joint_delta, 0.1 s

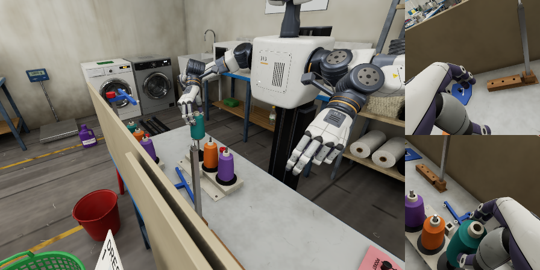R joints 55 45 -52 127 -123 72 -128, 479 -61 197, -4 32 -95, 91 40 10, 47, tips 15 14 124, 24 75 125, 6 76 125, -10 42 56, -22 42 51. L joints 50 100 -49 137 54 -53 77, 460 359 237, 27 -18 -95, -93 -31 -21, 73, tips 15 -3 125, 24 -91 126, 7 -91 126, -10 -40 66, -22 -39 60. Torso joints 658. Camera 858 555 535, -48 -73 -49, -82 57 -4

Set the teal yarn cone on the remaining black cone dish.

R456509481494457458491486t501518497i499490498m500491497r500500500l501500500 L500500500500500500500499t500500500i500500500m500499500r500500500l500500500
